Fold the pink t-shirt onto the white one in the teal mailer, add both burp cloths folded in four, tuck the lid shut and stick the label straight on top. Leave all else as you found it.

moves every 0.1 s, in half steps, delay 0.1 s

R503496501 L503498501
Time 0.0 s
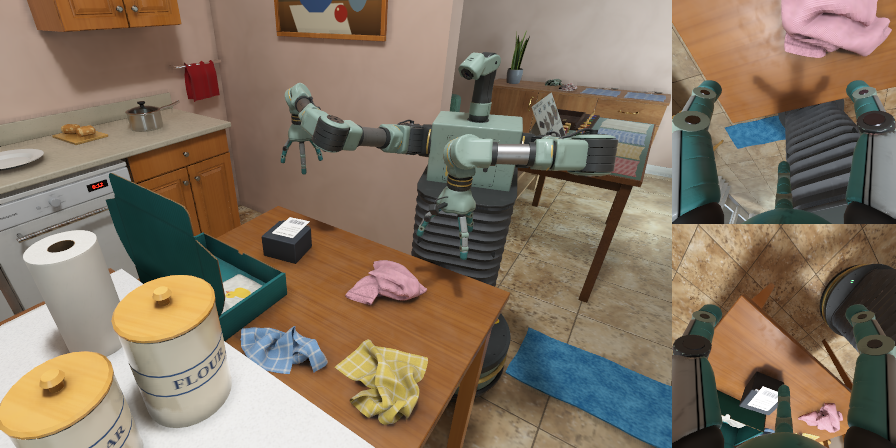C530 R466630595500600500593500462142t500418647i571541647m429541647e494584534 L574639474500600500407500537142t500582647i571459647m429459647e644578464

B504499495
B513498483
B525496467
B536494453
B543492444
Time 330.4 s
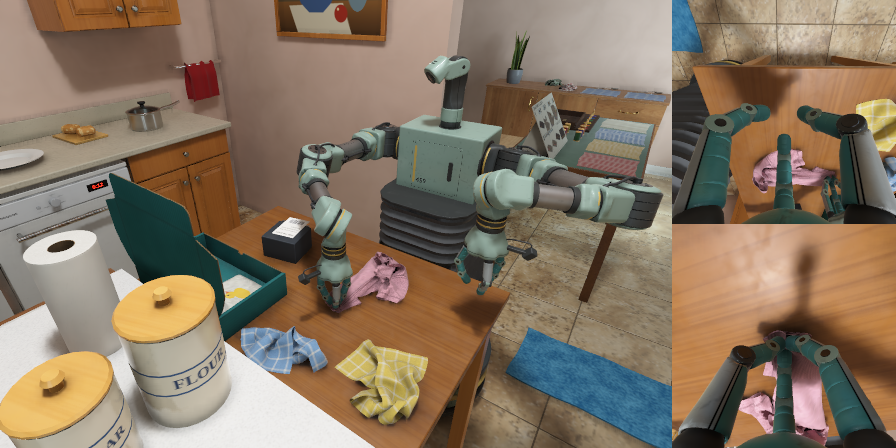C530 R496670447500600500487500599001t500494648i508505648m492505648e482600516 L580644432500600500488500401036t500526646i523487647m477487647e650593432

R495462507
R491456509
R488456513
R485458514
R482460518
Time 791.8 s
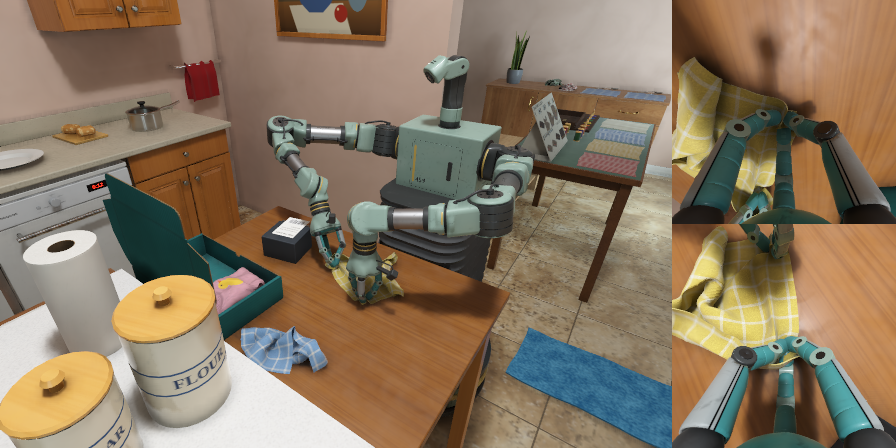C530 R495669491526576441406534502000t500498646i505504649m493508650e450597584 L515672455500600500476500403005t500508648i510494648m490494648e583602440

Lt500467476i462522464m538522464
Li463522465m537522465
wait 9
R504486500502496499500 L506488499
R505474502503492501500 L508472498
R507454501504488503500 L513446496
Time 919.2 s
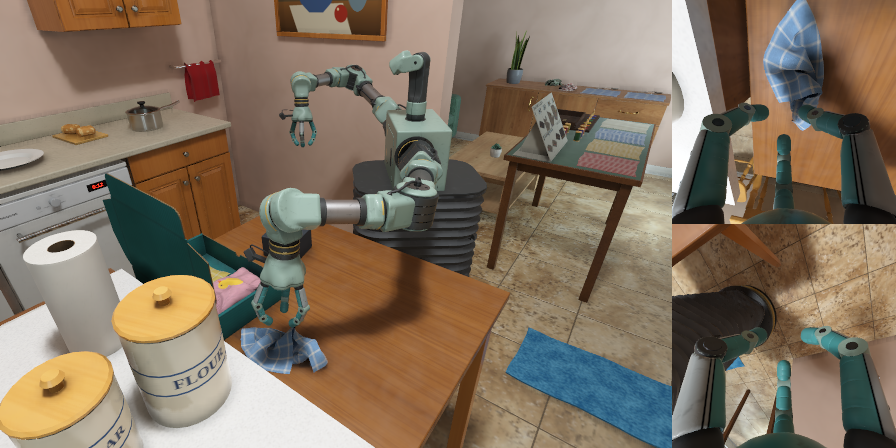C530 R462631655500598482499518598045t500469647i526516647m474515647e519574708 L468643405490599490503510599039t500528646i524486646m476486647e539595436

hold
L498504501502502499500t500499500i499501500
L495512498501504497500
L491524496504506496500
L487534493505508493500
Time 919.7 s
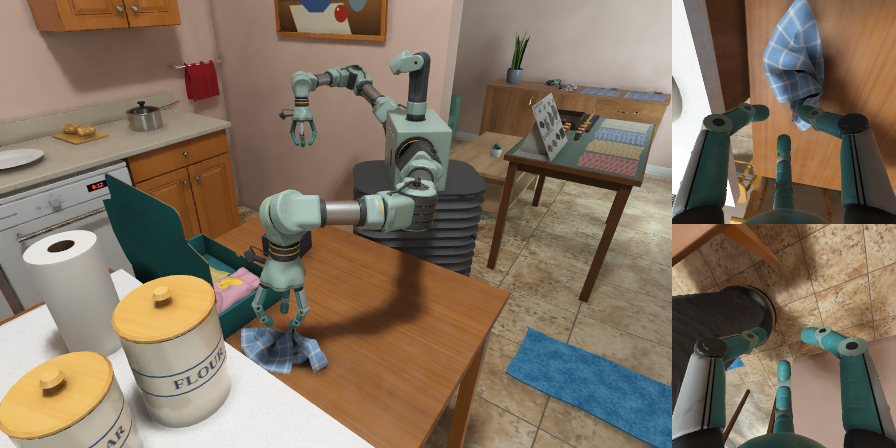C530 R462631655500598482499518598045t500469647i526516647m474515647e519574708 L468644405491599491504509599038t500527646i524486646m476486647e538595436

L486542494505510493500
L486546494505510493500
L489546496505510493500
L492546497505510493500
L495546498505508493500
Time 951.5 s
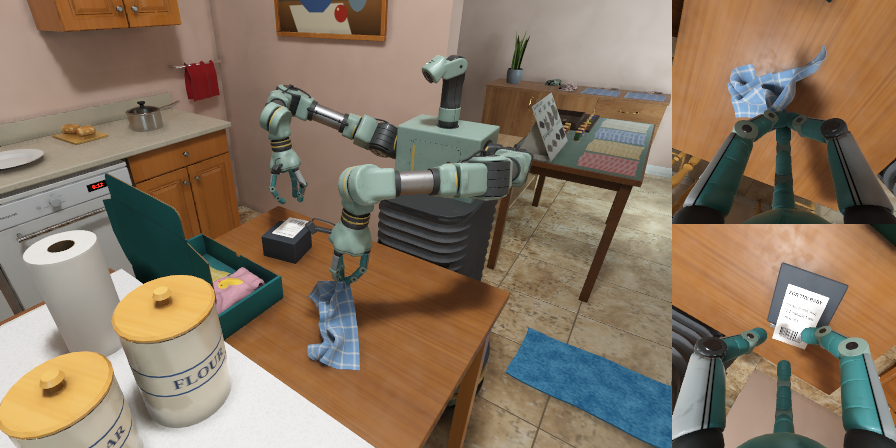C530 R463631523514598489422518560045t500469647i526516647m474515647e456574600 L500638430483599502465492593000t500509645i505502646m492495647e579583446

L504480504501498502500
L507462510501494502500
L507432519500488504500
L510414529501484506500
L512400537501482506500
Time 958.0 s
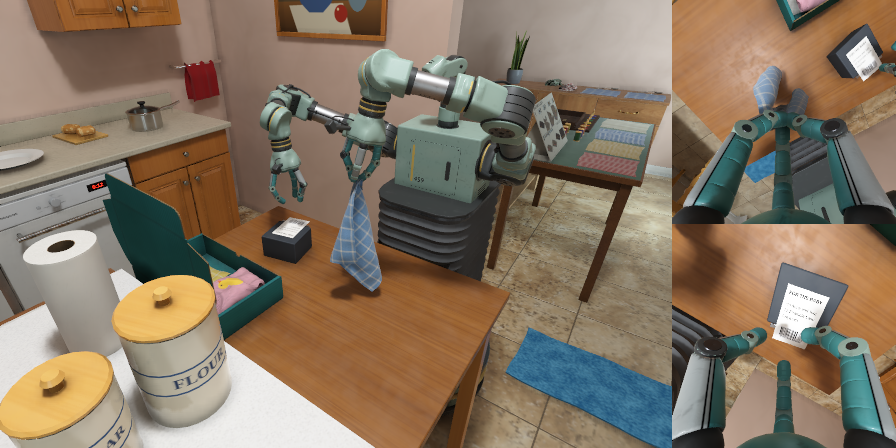C530 R463631523514598489422518560045t500469647i526516647m474515647e456574600 L509590466480598499423484561000t500509645i505502646m493494646e589551458

hold
hold
hold
hold
hold
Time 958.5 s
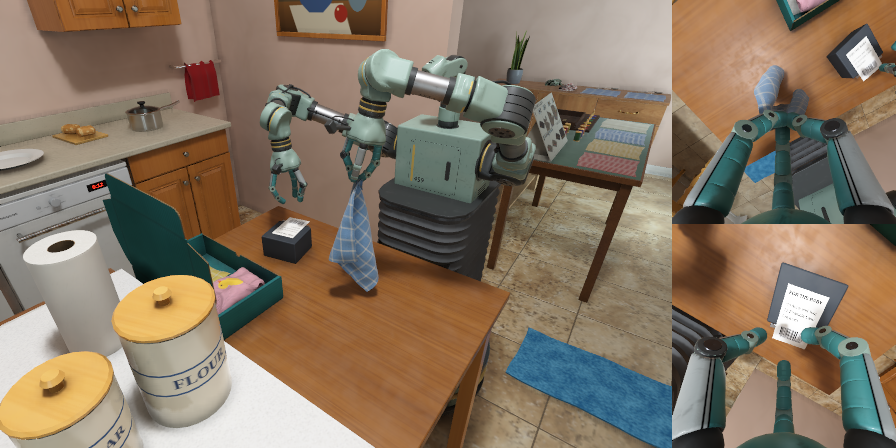C530 R463631523514598489422518560045t500469647i526516647m474515647e456574600 L509590466480598499423484561000t500509645i505502646m493494646e589551458

hold
hold
hold
hold
hold
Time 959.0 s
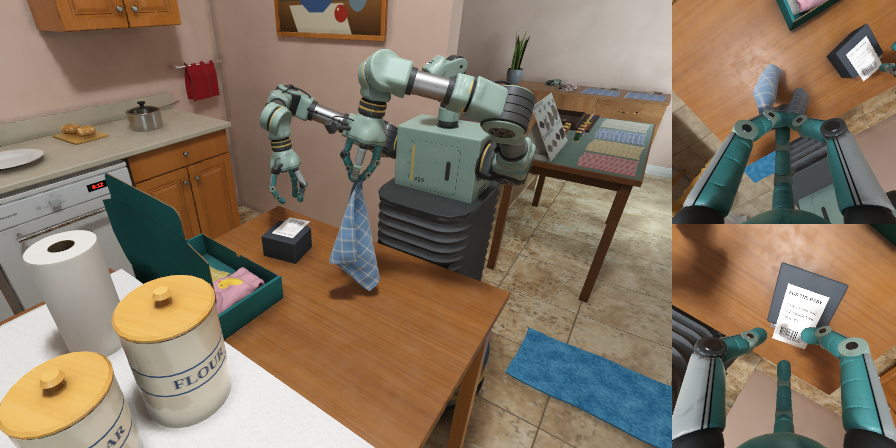C530 R463631523514598489422518560045t500469647i526516647m474515647e456574600 L509590466480598499423484561000t500509645i505502646m493494646e589551458

hold
hold
hold
hold
hold
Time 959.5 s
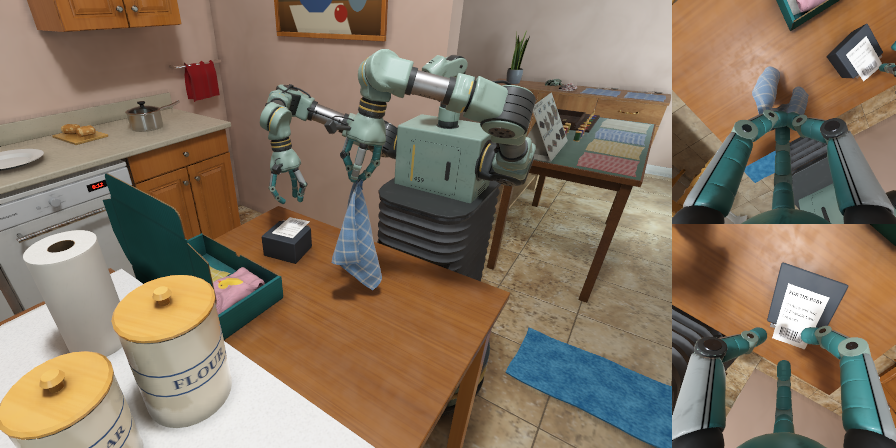C530 R463631523514598489422518560045t500469647i526516647m474515647e456574600 L509590466480598499423484561000t500509645i505502646m493494646e589551458

hold
hold
hold
hold
hold
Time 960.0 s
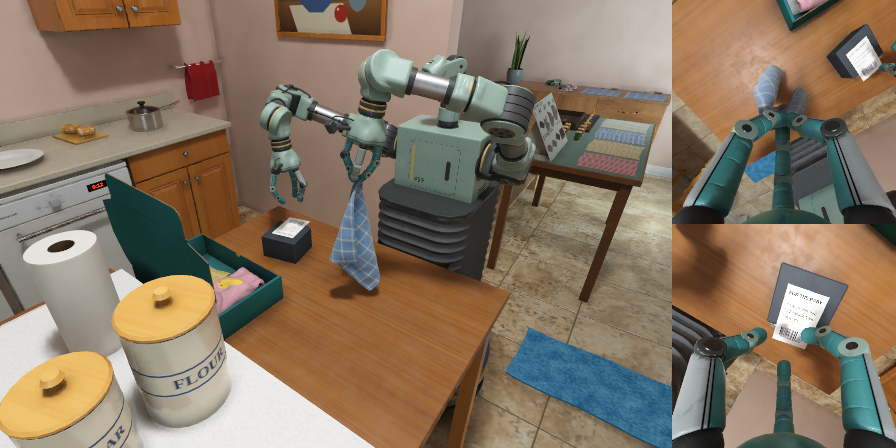C530 R463631523514598489422518560045t500469647i526516647m474515647e456574600 L509590466480598499423484561000t500509645i505502646m493494646e589551458

L509512496
L515528490501502497500
L527552482501504493500
L537570475500506491500
L544580471498508487500
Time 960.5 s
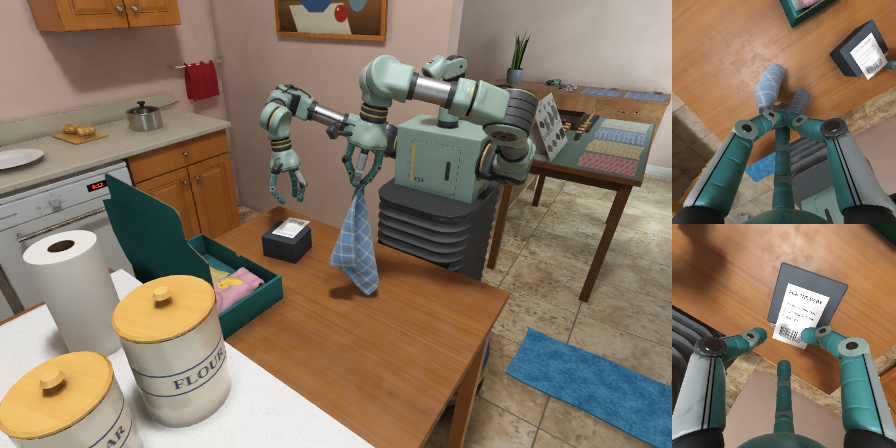C530 R463631523514598489422518560045t500469647i526516647m474515647e456574600 L511594464481598499423485562000t500509645i505502646m493494646e590553456

L550582470496508488500
L555580470496506487500
L557576471496506488500
L560574468496506488500
L561574470496506488500
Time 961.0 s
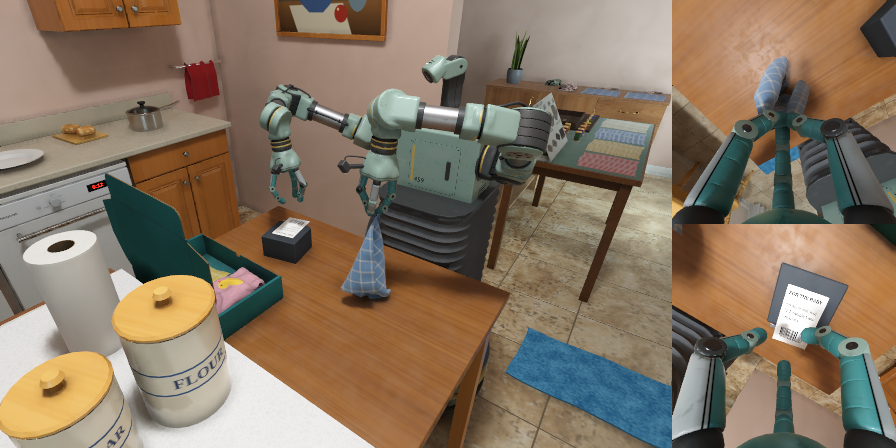C530 R463631523514598489422518560045t500469647i526516647m474515647e456574600 L521611458489599498425493566000t500509645i505502646m493494646e596560448

L563574469497506486500
L563574469497506486500
L563572470498506487500
L565572470499506489500
L565572470499506489500
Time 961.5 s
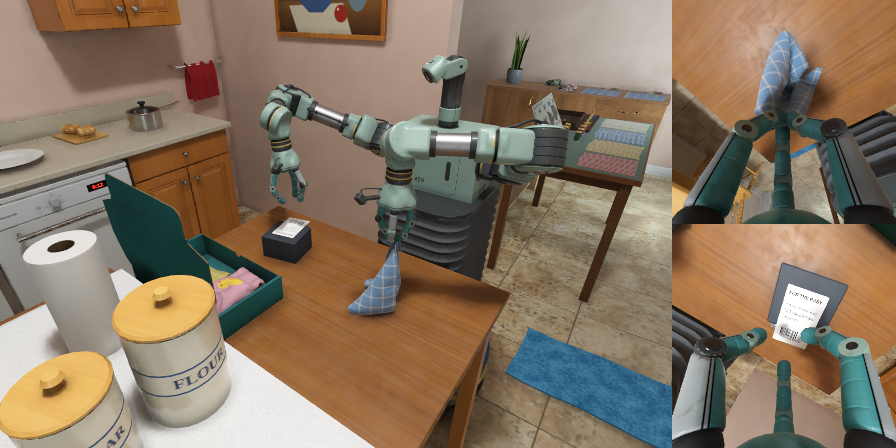C530 R463631523514598489422518560045t500469647i526516647m474515647e456574600 L533627451498600496428501569000t500509645i505502646m493494646e604567442

L567572469499506489500
L568570470499506489500
L570568470499506489500
L572566470499506489500
L575562471499508489500
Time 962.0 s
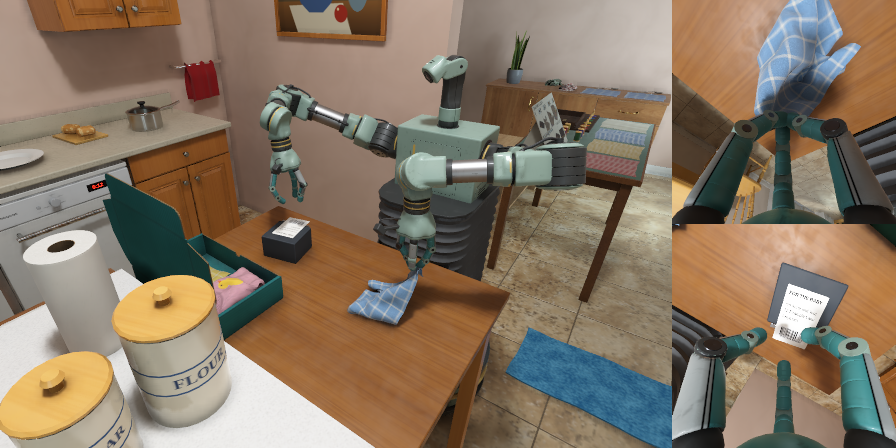C530 R463631523514598489422518560045t500469647i526516647m474515647e456574600 L546642445505600495431507572000t500509645i505502646m493494647e612574437

L578560472499508489500
L580558471497508490500
L582554472498508492500
L580550473496508493500
L572542478497506495500
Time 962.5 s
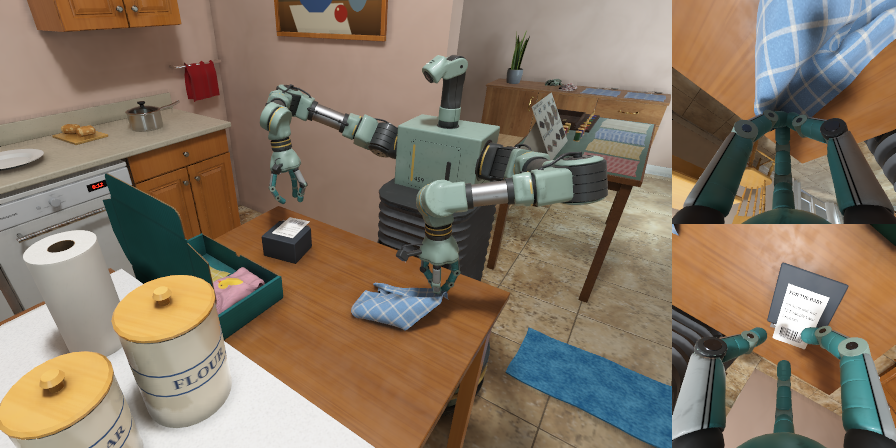C530 R463631523514598489422518560045t500469647i526516647m474515647e456574600 L562655438512599494436513576000t500509645i505502646m493494647e623580433

L556532483497506495500
L538518490
hold
hold
L503498501
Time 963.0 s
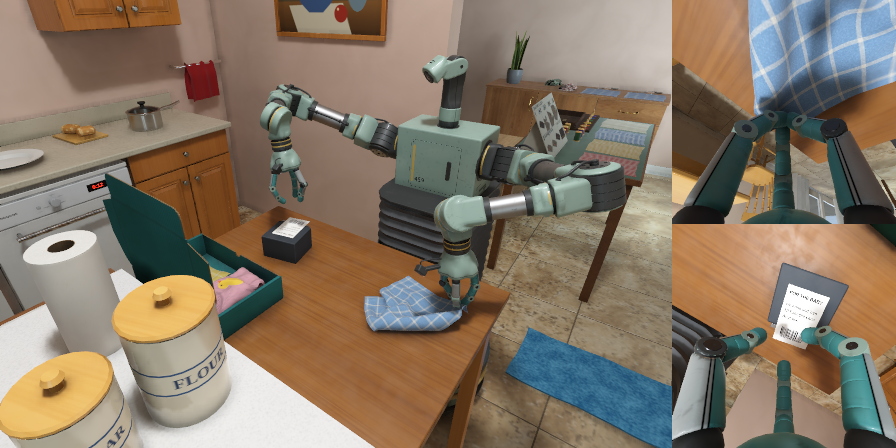C530 R463631523514598489422518560045t500469647i526516647m474515647e456574600 L572661435515599492439516578000t500509645i505502646m493494647e631583432

hold
hold
R513498496500508500500t500502499i497498499m502499499
R527498487502516499500t500508498i490494497m510494497 L503498501501500502500
R546498475504528500500t500502499i497498499m503498499
R559498466506538499500t500508498i490494497m510494497 L503498501502500504500
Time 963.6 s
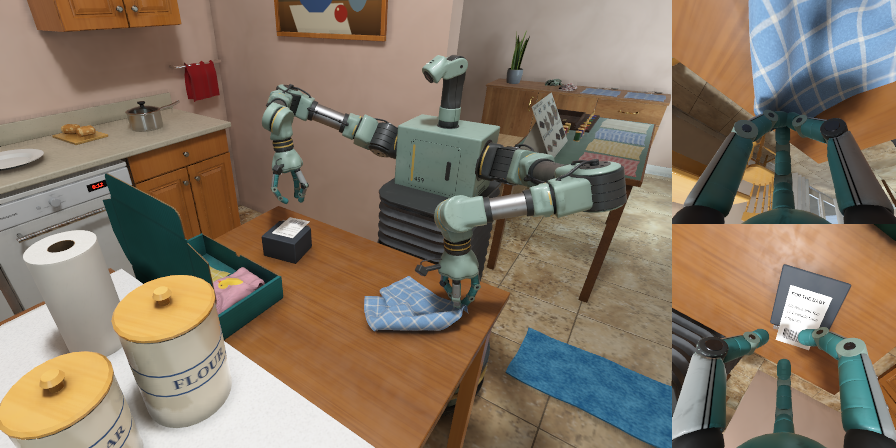C530 R465631522514598489425518564034t500474645i521512645m479512645e456574600 L572661435515599492439516578000t500509645i505502646m493494647e631583432

R569500459506544499500t500498502i504502502m496502502
R573502459508548498500t500498502 L503498501502500504500
R573504459508548498500 L503498501502500504500
R573504459508548498500t500498500 L502498499502500504500
R572506460506548499500 L502498499502500504500
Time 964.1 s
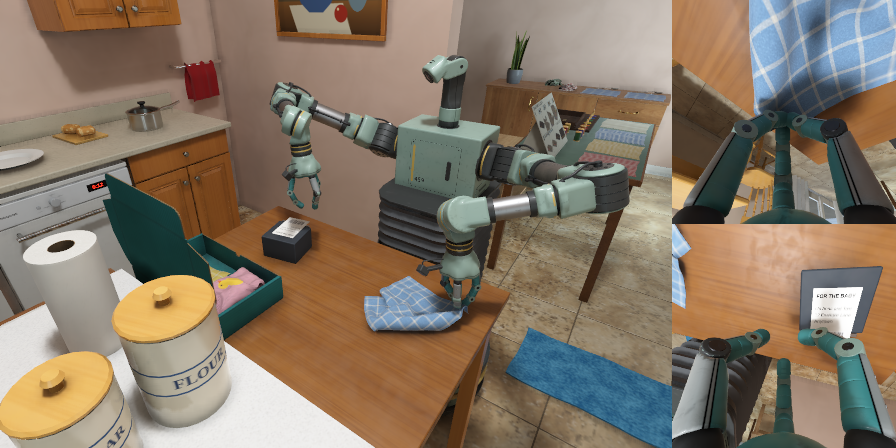C530 R479632514511599491449514585038t500473647i524514647m476513647e456571589 L572661435513599493439513578000t500509645i505502646m493494647e632584432

R573506459506550499500e513478428
R572506460505550497500e517480427 L503496501502500504500
R572506460507550496500
R572508461507548496500 L503496501502500504500
R572508461506548499500 L501498502502500504500
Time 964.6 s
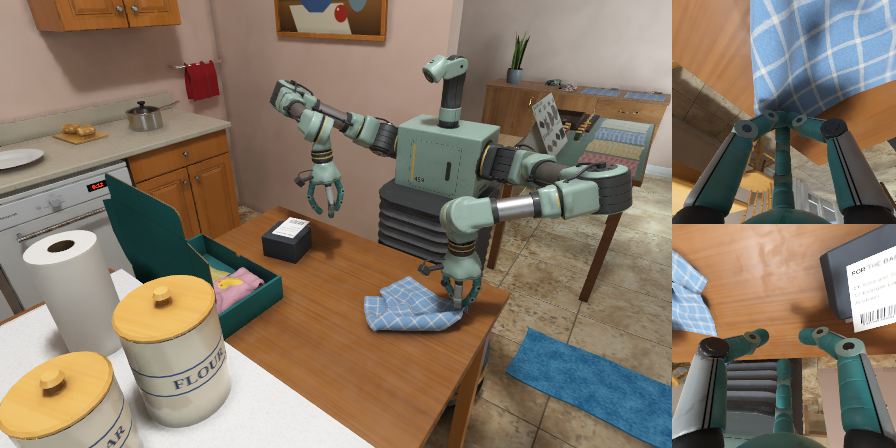C530 R493633505509599492481509598040t500472646i524514647m476514647e459566575 L573661434511599494439511578000t500509645i505502646m493494647e634584432

R571510462506548499500 L501498502502500504500
R570510461506548499500 L501498502502500504500
R571510462506548499500 L501496502502500504500
R572510461504550498500
R574512461504550498500 L501498502502500504500
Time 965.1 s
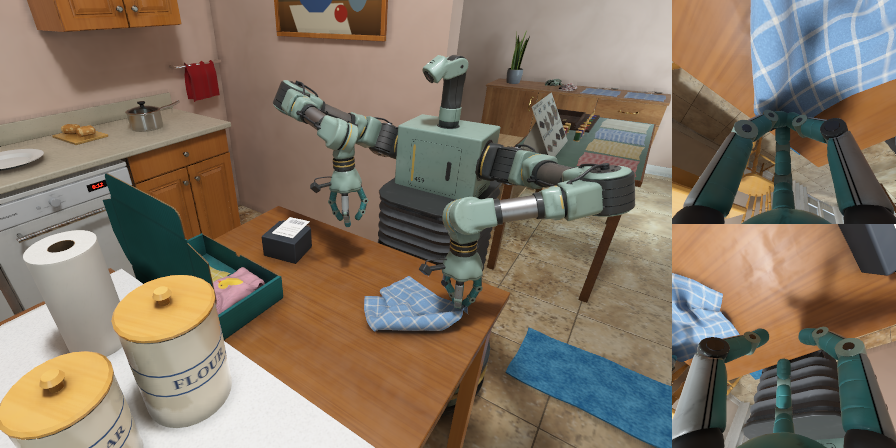C530 R507636496507600495515504599040t500472646i524514647m476514647e464564559 L572661434508600496438509578000t500509645i505502646m493494647e636585432

R574514461502550499500
R575516462504548500500 L502498504502500504500
R575516462504548500500e548498422
R572518461504548500500e552500425 L502498504502500504500
R572520464504550498500 L501498502
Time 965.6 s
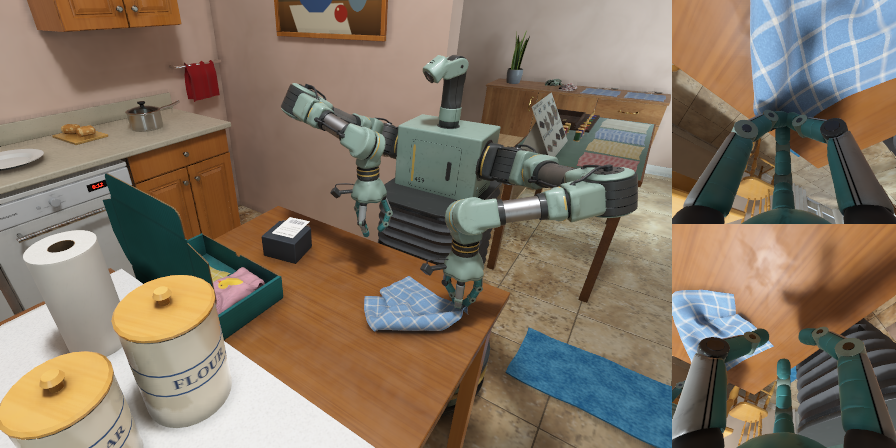C530 R522639488506600495548502588040t500472646i524514647m476514647e472563543 L573661434506600497438506578000t500509645i505502646m493494646e637586432

R568524466504550498500 L501498502502500504500
R564524468504548498500
R558526469503548501500 L501498502502500504500
R556530470503548501500
R555542470503546501500 L501498502502500504500
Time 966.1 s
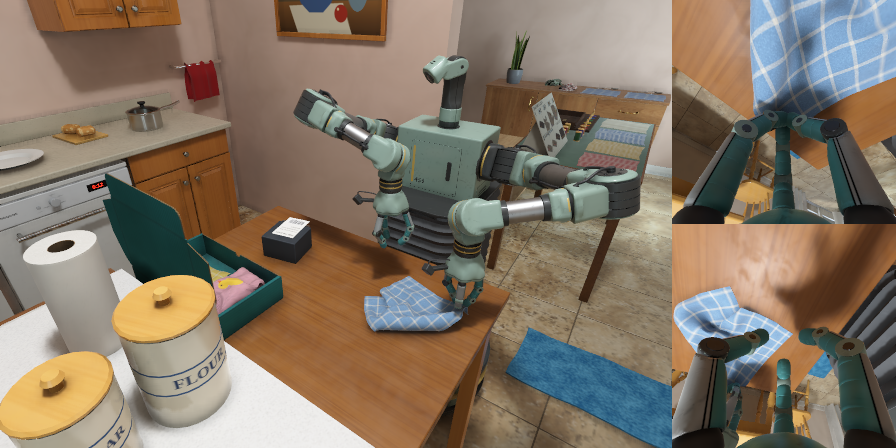C530 R536645480504600496575499567040t500472646i524514647m476514647e483565529 L573662434504600498438504579000t500509645i505502646m493494646e639586432

R557556471505544502500 L499498503503500505500
R553576471504538504500 L499498503
R547590474504532504500 L499498503503500505500
R536586482503526505500
R525570487502520504500
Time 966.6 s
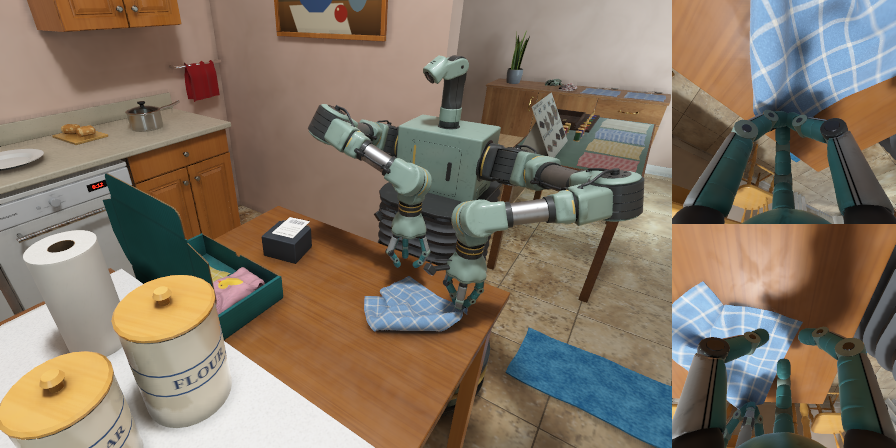C530 R546659474501600499590499543040t500472646i524514647m476514647e493572516 L573662434501600500438501579000t500509645i505502646m493494646e641588432

R513544496 L500498504499500503500
hold
hold
L501496502
hold
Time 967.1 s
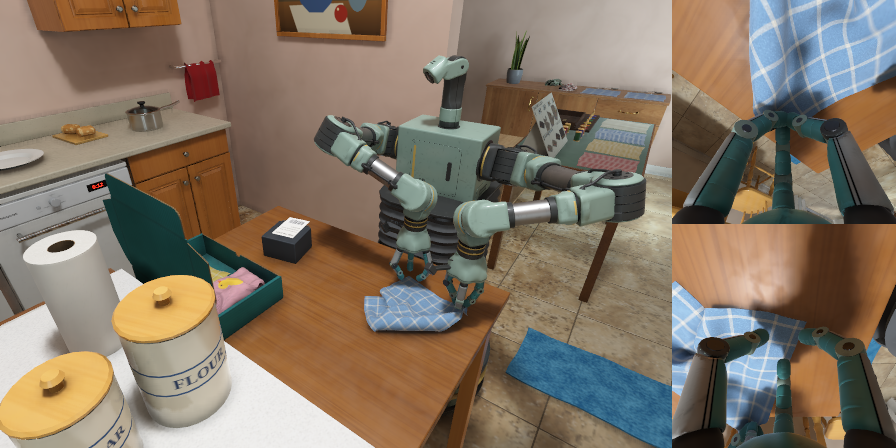C530 R549666472500600500593500537040t500472646i524514647m476514647e497579511 L573662434499600500438500579000t500509645i505502646m493494646e642588432

hold
hold
hold
R497498504 L497496504
R496498504 L496496504
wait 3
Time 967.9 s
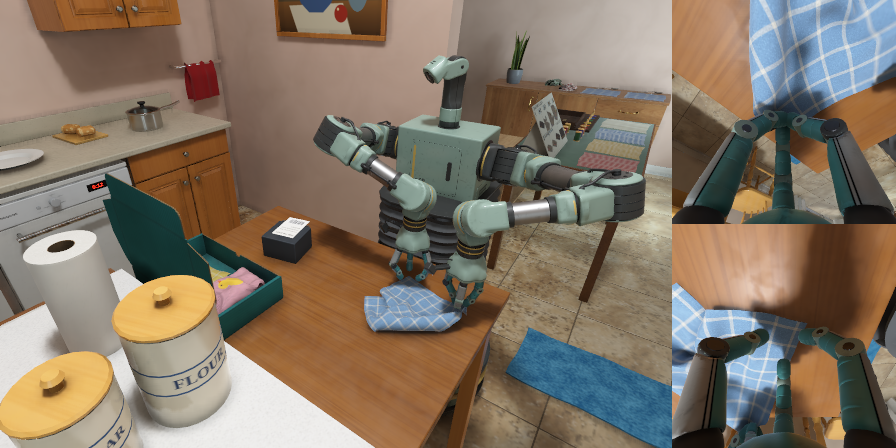C530 R548667473500600500593500537040t500472646i524514647m476514647e497579511 L572662434500600500438500579000t500509645i505502646m493494646e641588432

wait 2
R501504502
R501510502
R500522500
R501528497
R501528497
R502524499
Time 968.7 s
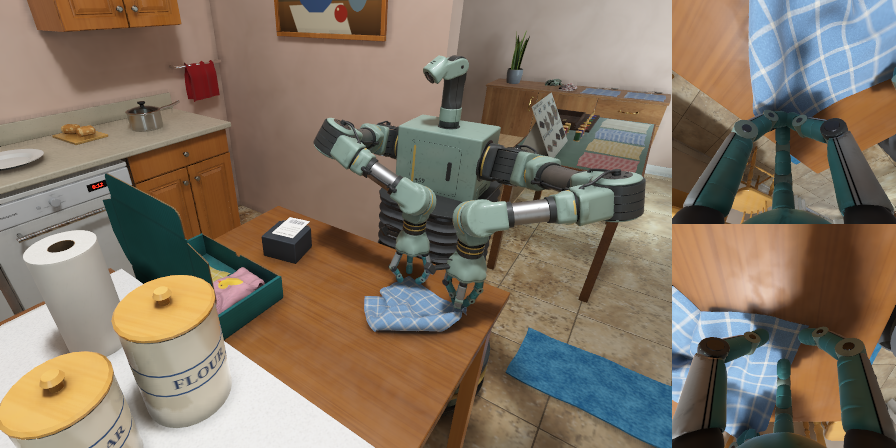C530 R548670472500600500593500537040t500472646i524514647m476514647e497581510 L572662434499600500438500579000t500509645i505502646m493494646e641588432

hold
hold
R499502503
hold
Rm500501500
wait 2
R499504503
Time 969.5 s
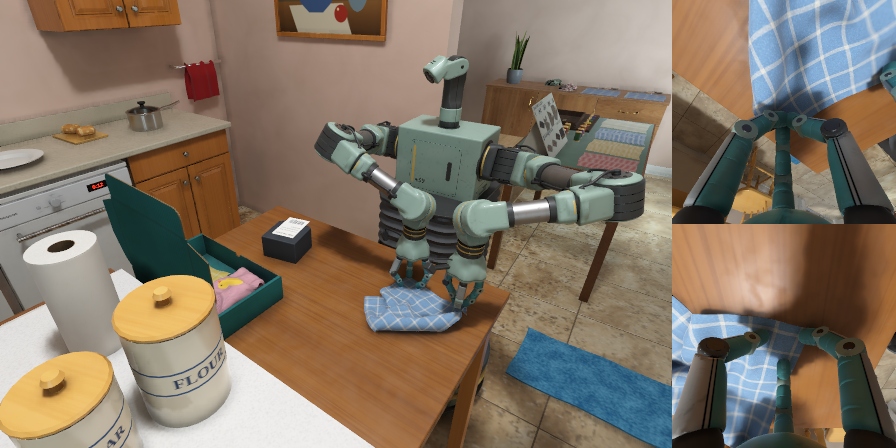C530 R548673472500600500593500537040t500472646i524514646m476514646e497583509 L572662435499600500438500579000t500509645i505502646m493494646e641588432

Ri500501500
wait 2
Rt500504500i496498500m504498500
hold
R499504503t500504500
Rt500504500i497498500m504498500
Rt500504500i497498500
Rt500504501i497498501m503498501
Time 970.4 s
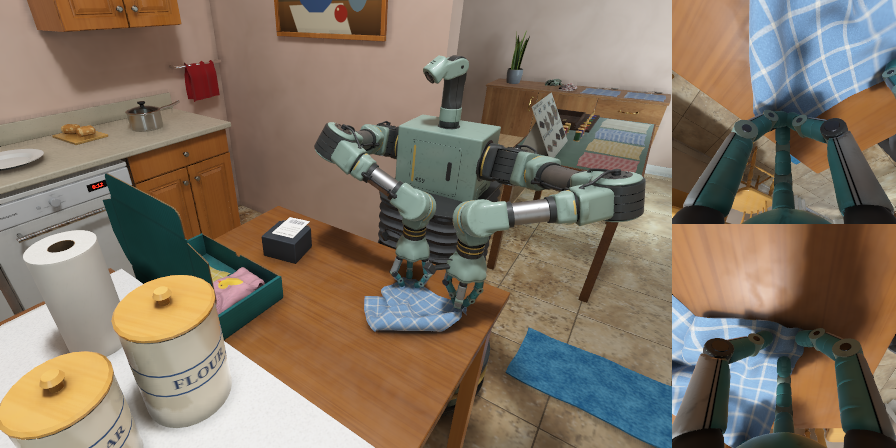C530 R548673472500600500593500537030t500477646i520512646m480511646e497583509 L572662434499600500438500579000t500509645i505502646m493494646e641588432

Rt500504501i497498501m503498501
Rt500504500i497498500m503498500
Rt500505500i496498500m504498500
Rt500505500i496498500m504498500
Rt500505500i496498500m504498500
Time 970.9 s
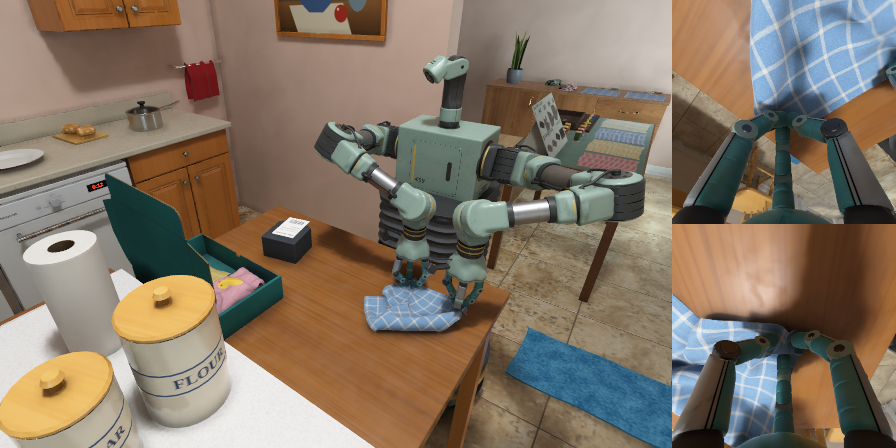C530 R548673472500600500593500537018t500484646i515509646m485509646e497583509 L572662434499600500438500579000t500509645i505502646m493494646e641588432

Rt500505500i496498500m504498500
Rt500504500i496498500m504498500
Rt500504500m504498500
Rt500504500i497498500m504498500
Rt500505500i496498500m504498500
